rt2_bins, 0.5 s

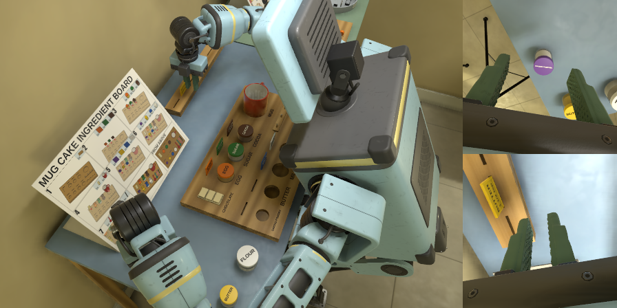R 604 -133 100, -1 0 -100, -100 0 1, 18. L 413 447 146, 0 0 -100, -59 -81 0, 64. Base. Camera 143 640 941, 22 -54 -81, -93 -37 -1

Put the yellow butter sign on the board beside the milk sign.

0 168 107 126 128 128 128 212 128 128 128 128 128 128 106 128 128 128
